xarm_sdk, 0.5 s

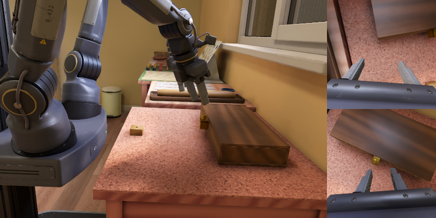R 482 -54 137, 37 21 -91, 49 -87 0, 43. L 455 176 126, 25 -7 -97, -26 -96 0, 80. Base. Camera 374 -779 314, 1 96 -28, 100 1 4
right.set_servo_cartesian([482.5, -54.4, 136.8, 179.8, -25.2, 29.6])
right.set_gripper_position(329)
left.set_servo_cartesian([454.9, 175.8, 126.2, 179.9, -15.1, -15.3])
left.set_gripper_position(615)
base.move(0.0, 0.0, 0.0)

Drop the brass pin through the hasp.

right.set_servo_cartesian([464.7, -86.2, 156.9, 179.8, -25.1, 29.7])
right.set_gripper_position(622)
left.set_servo_cartesian([449.4, 175.6, 133.2, 179.9, -15.1, -15.2])
base.move(0.1, -0.1, 0.0)
